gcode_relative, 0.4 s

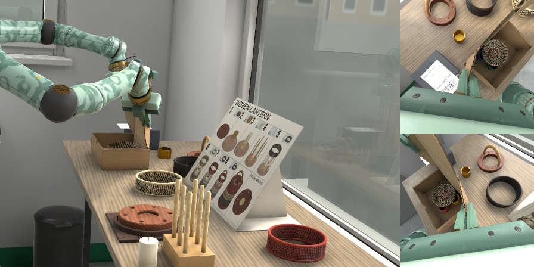R 578 -145 163, 34 57 -75, 86 -50 1, 2. L 582 140 163, 22 -37 -90, -87 -49 -1, 2. Base. Camera 108 -1940 535, 33 92 -21, 94 -32 8

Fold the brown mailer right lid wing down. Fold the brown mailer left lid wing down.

T1 G91 G1 X-15.9 Y12.5 Z-1.4 A0.9 B-2.4 C-22.9 S0.0
T2 G91 G1 X-15.1 Y-11.4 Z-1.5 A-1.0 B-2.2 C23.2 S0.4
